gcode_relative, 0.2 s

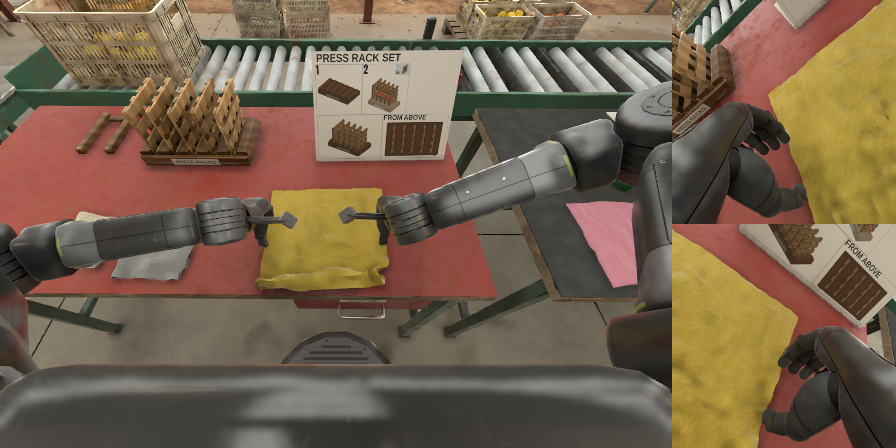R 392 -112 868, -4 0 -100, 100 -7 -4, 51, tips 15 14 124, 21 80 125, 4 80 125, -13 81 122, -28 83 109. L 387 172 866, -4 0 -100, -100 -2 4, 51, tips 15 -14 124, 21 -80 125, 4 -80 125, -12 -81 122, -27 -82 110. Base. Head 0 57. Camera 67 1 1415, 53 0 -85, 0 -100 0

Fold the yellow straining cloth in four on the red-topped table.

T1 G91 G1 X11.7 Y-2.3 Z-21.2 A0.3 B-1.0 C3.6 S51.8
T2 G91 G1 X9.8 Y-1.0 Z-20.4 A-0.1 B-1.0 C0.0 S51.4
